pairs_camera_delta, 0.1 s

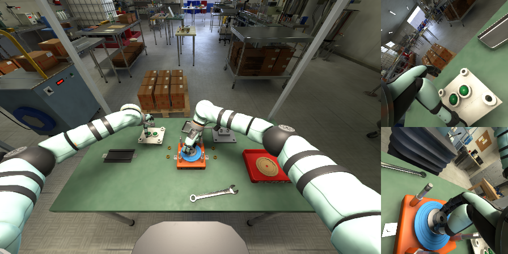R 5 111 615, 1 68 73, -67 55 -50, 26, tips 11 18 104, 17 57 105, 3 58 105. L -223 5 696, 0 69 73, 0 73 -69, 81, tips 13 23 96, 18 -102 96, 3 -103 97. Base. Head 0 42. Camera 600, 0 -69 -73

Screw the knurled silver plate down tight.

R: position x=-1 y=+1 z=-2 rotation rx=-0.1 ry=+17.5 rz=+19.2 grip=-15 thumb thumb_x=+5 thumb_y=+25 thumb_z=-8 index index_x=-1 index_y=-16 index_z=-5 middle middle_x=+0 middle_y=-8 middle_z=-3 | L: position x=+0 y=+0 z=-1 rotation rx=+0.0 ry=-0.1 rz=+0.0 thumb thumb_x=+0 thumb_y=+0 thumb_z=-1 index index_x=+0 index_y=+0 index_z=+0 middle middle_x=+0 middle_y=+0 middle_z=+0 | base forward=+0 left=+0 turn_left=+0.0
